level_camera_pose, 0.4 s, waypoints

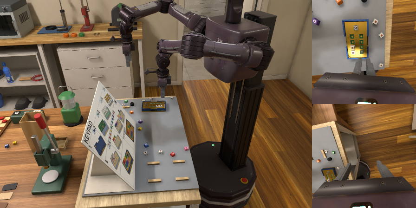R -186 611 1394, 0 100 0, 3 0 100, 77. L 19 718 1165, 0 100 0, 13 0 99, 13. Base. Camera 800, -2 56 83, 100 3 0
R453653599500600500503500600077 L505679541500600500513500599013 B500500500

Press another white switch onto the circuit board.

L519682559500600500531500595013
